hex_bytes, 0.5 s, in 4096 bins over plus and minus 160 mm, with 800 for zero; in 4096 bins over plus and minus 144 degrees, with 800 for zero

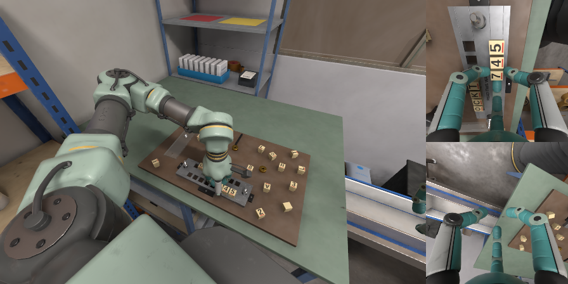R 445 354 138, 0 100 0, -82 0 57, 38, tips 0 -27 147, 23 14 147, -23 14 147. L 15 492 312, 3 100 -1, 2 -1 -100, 22, tips 0 21 147, 19 -11 147, -12 -7 146. Base. Head 38 43. Camera 1437, 0 69 73, 100 0 0

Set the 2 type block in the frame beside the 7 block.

800800800800800800BAD80080080080080080080080080098292D6327FC7FE759BE38008348008217F08017837BA805800800800800800
